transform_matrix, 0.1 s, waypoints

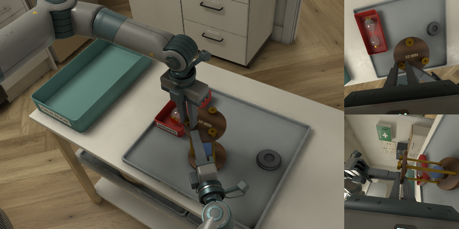R 611 166 183, 37 93 0, 0 0 -100, 10. L 622 214 204, 0 0 -100, 35 -94 0, 23. Base. Camera 309 -376 1015, 27 60 -76, 84 -52 -11
right matrix: 0.931 -0.005 0.365 0.611 -0.365 0.004 0.931 0.166 -0.006 -1.000 0.002 0.183; gripper: 0.010
left matrix: 0.939 0.345 0.001 0.622 0.345 -0.939 -0.001 0.214 0.001 0.001 -1.000 0.204; gripper: 0.023
base: 0.000 0.000 0.000

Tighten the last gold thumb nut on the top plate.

right matrix: 0.934 0.006 0.356 0.612 -0.356 -0.001 0.934 0.166 0.006 -1.000 0.001 0.183; gripper: 0.000
left matrix: 0.811 -0.585 -0.001 0.622 -0.585 -0.811 -0.002 0.214 0.001 0.002 -1.000 0.204; gripper: 0.016
